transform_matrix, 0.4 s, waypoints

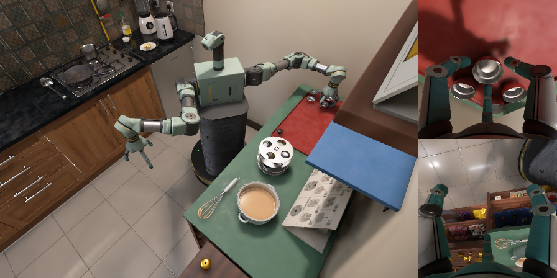R 427 -484 188, 0 0 -100, 0 100 0, 142, tips 0 -82 147, 71 41 147, -71 41 147. L 133 714 40, 0 0 -100, 42 -91 0, 70, tips 0 43 146, 37 -21 147, -37 -21 146. Base. Camera 1110 -201 1069, -63 6 -77, 17 98 -6
right matrix: -1.000 0.000 -0.002 0.427 0.000 1.000 0.000 -0.484 0.002 0.000 -1.000 0.188; gripper: 0.142; thumb: 0.000 -0.082 0.147; index: 0.071 0.041 0.147; middle: -0.071 0.041 0.147
left matrix: 0.906 0.424 -0.002 0.133 0.424 -0.906 -0.001 0.714 -0.002 0.000 -1.000 0.040; gripper: 0.070; thumb: 0.000 0.043 0.146; index: 0.037 -0.021 0.147; middle: -0.037 -0.021 0.146
base: 0.000 0.000 0.000

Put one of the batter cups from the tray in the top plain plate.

right matrix: -1.000 0.000 -0.002 0.426 0.000 1.000 0.000 -0.484 0.002 0.000 -1.000 0.189
left matrix: 0.906 0.424 -0.002 0.134 0.424 -0.906 -0.001 0.713 -0.002 0.000 -1.000 0.039; gripper: 0.054; thumb: 0.000 0.034 0.147; index: 0.030 -0.017 0.147; middle: -0.031 -0.018 0.146
